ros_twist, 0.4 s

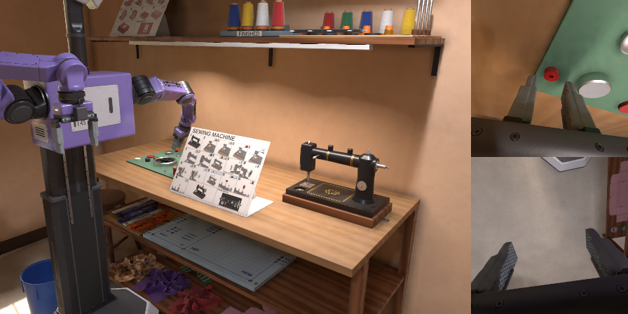R 368 -211 1150, 0 0 -100, 0 100 0, 94. L -268 730 841, -44 -8 -89, 17 -98 0, 36. Base. Camera 1404 -763 1445, -61 74 -29, 77 64 1

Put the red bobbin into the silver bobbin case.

right_twist: {linear: {x: 0.000, y: 0.000, z: 0.000}, angular: {x: 0.00, y: 0.00, z: 0.00}}
right_gripper: {position: 0.094}
left_twist: {linear: {x: -0.005, y: -0.001, z: -0.029}, angular: {x: 0.00, y: 0.00, z: 0.00}}
left_gripper: {position: 0.036}
cmd_vel: {linear: {x: 0.000, y: 0.000}, angular: {z: 0.000}}
